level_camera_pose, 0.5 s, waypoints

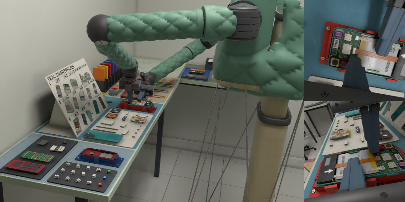R -24 678 1939, -21 30 -93, -98 -1 22, 0. L -74 673 1910, 5 98 21, 97 0 -22, 0. Base. Camera 723, 2 33 94, 100 -7 0
R494669735479530407402499522000 L481668727505598521597500478000 B500500500

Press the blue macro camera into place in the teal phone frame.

R495673735479534408402500522000 L481669727505598520598500478000
